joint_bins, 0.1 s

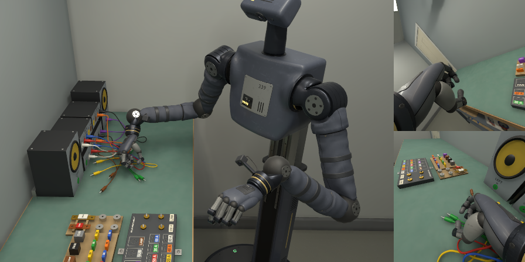R joints -17 30 27 97 78 -72 -21, 382 -375 43, -7 55 -83, 99 13 0, 9, tips 17 30 106, 18 65 108, 6 44 74, -10 40 66, -21 39 60. L joints 2 27 -2 134 8 -62 23, 528 259 264, 57 0 -82, -82 0 -57, 9, tips 18 -30 106, 18 -65 108, 7 -43 74, -10 -40 66, -21 -39 59. Torso joints 832. Base. Camera 1036 760 929, -57 -66 -48, -76 64 2

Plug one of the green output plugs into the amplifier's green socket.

129 129 127 128 127 127 130 26 128 128 128 128 128 128 128 128 128 128 128 128 128 128 128 128 128 128 128 128 128 128 25 128 128 128 128 128 128 128 128 128 128 128 128 128 128 128 128 128 128 128
